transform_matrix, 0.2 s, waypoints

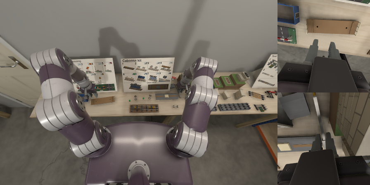R 491 -364 36, -3 -4 -100, 19 -98 3, 14. L 395 341 141, 0 0 -100, 1 -100 0, 30. Base. Head 0 60. Camera 10 0 859, 49 0 -87, 0 -100 0
right matrix: 0.981 0.192 -0.034 0.491 0.191 -0.981 -0.036 -0.364 -0.040 0.029 -0.999 0.036; gripper: 0.014
left matrix: 1.000 0.013 0.003 0.395 0.013 -1.000 0.000 0.341 0.003 0.000 -1.000 0.141; gripper: 0.030
base: 0.000 0.000 0.000
head: 0.001 1.051

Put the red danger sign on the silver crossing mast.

right matrix: 0.981 0.192 -0.033 0.490 0.191 -0.981 -0.037 -0.364 -0.039 0.030 -0.999 0.022
head: 0.003 1.048
